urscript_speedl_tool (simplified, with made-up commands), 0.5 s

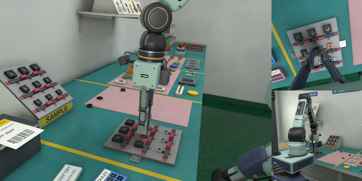R 45 286 510, 0 100 0, 31 0 95, 18. Base. Camera 330, 3 34 94, 100 -8 0

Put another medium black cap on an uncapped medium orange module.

speedl(in_tool([-0.001, -0.001, 0.005, 0.00, 0.00, 0.00]), a=5)
rq_move(231)
set_base([0.000, 0.000, 0.000])
